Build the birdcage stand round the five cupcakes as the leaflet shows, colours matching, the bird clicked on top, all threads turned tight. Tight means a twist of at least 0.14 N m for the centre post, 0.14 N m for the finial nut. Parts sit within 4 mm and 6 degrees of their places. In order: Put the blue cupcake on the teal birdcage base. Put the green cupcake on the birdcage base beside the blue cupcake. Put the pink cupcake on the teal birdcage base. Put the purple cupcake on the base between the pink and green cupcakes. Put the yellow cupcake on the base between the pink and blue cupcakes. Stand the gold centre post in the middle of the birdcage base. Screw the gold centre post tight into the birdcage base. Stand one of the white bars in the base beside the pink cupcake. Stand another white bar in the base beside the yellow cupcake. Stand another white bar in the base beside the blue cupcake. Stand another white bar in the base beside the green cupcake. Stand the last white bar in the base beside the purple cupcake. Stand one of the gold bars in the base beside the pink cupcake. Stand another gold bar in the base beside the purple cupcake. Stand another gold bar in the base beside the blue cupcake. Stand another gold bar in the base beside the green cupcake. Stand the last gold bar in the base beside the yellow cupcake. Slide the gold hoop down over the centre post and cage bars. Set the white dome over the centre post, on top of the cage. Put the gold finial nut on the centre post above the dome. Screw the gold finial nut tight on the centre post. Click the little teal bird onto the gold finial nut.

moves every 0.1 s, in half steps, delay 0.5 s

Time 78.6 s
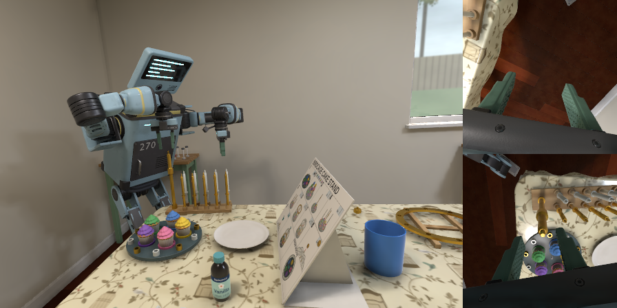C511 R425544525500600500599500512044e377496465 L484562575500600500489500599065e507515648

R500536500e501514498
R500518500
hold
hold
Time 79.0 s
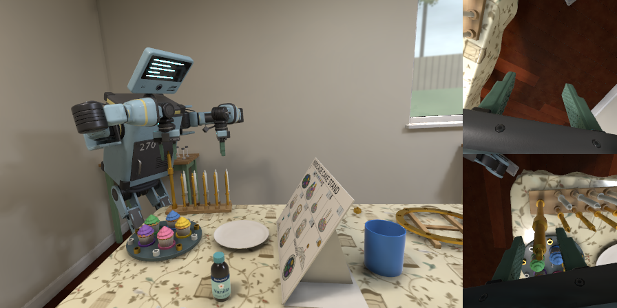C511 R426556525500600500599500512044e378502464 L484562575500600500489500599065e507515648

R499498497
R497498496500500500460
R499500497500500500460
R501500498500500500460
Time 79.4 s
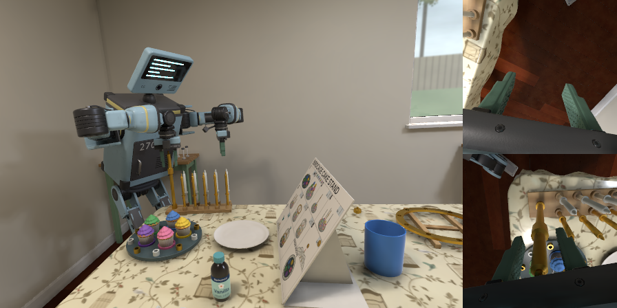C511 R426562525500600500599500512044e378506464 L484562575500600500489500599065e507515648

R500500500
hold
hold
hold
hold
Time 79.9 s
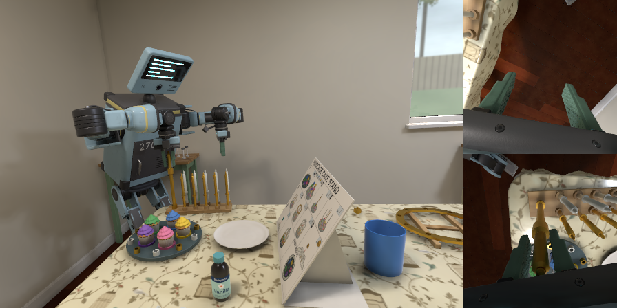C511 R426562524500600500599500512019e378506464 L483562575500600500489500599065e507515648

R500476500 L516504517500512500474
R501448494 L535508538502528501500
R502430474 L552512557502540501500
R506426449 L564514568502550501500
R507440420 L572516575502556501500
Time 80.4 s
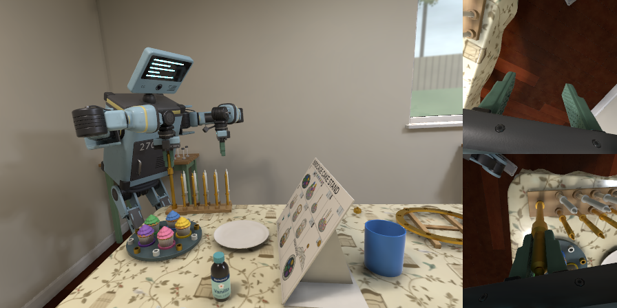C511 R426562524500600500599500512015e378506464 L484562575500600500489500599065e507515648

R509458402e443492485 L573518577504558502500
R509468393e445498485 L573518577504558502500
R509468393e452498489 L574516580504558500500e471498562
R509470393e463502493 L576516581503558499500
